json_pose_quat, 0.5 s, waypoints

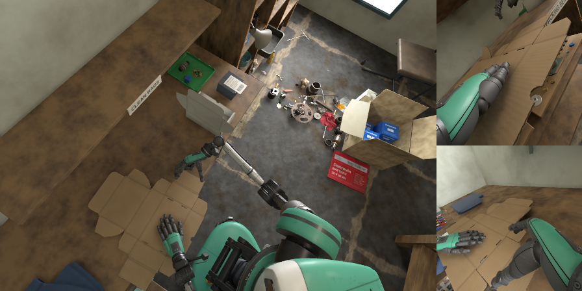R 492 -199 900, -33 71 -62, 89 46 5, 96, tips 15 -12 123, 24 104 125, 6 106 125, -10 40 67, -22 39 60. L 406 35 757, 27 -16 -95, -80 51 -31, 30, tips 55 -104 74, 27 -143 97, 4 -154 101, -18 -144 98, -40 -122 85. Base. Camera 352 21 1965, 10 -38 -92, -83 -54 13
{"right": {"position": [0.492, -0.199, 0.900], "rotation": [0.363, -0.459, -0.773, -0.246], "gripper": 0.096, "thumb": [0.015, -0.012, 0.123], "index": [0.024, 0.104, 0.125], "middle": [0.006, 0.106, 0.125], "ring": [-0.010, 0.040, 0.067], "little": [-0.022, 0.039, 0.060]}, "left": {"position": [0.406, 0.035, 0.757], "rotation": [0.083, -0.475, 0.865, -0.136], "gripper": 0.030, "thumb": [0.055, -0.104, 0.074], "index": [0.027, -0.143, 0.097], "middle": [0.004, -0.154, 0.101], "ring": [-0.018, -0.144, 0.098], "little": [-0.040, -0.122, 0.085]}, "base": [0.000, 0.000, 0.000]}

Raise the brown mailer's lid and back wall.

{"right": {"position": [0.543, -0.192, 0.877], "rotation": [0.339, -0.604, -0.694, -0.194], "index": [0.024, 0.105, 0.125]}, "left": {"position": [0.400, 0.039, 0.738], "rotation": [0.057, -0.479, 0.871, -0.097], "gripper": 0.016, "thumb": [0.056, -0.104, 0.074], "index": [0.028, -0.137, 0.104], "middle": [0.004, -0.134, 0.119], "ring": [-0.017, -0.135, 0.107], "little": [-0.040, -0.123, 0.085]}}
